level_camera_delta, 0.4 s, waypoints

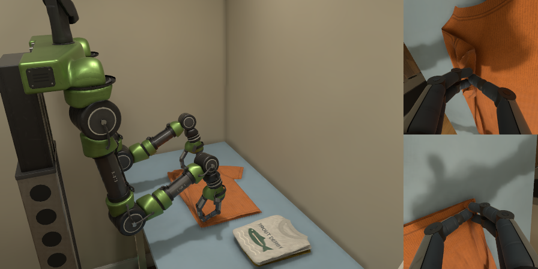R -15 857 1159, -35 93 -13, -92 -36 -16, 0, tips 0 -6 141, 12 5 143, -12 6 144. L -99 821 1502, -35 93 -13, 94 35 0, 0, tips 0 4 141, 12 -5 144, -12 -6 144. Base. Camera 1693, -1 39 92, 100 3 0

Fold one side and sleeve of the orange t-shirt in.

R506504503499500505500t500517491i500487494m500485493 L524523509498500504500t500483490i500515492m500515493 B500500500
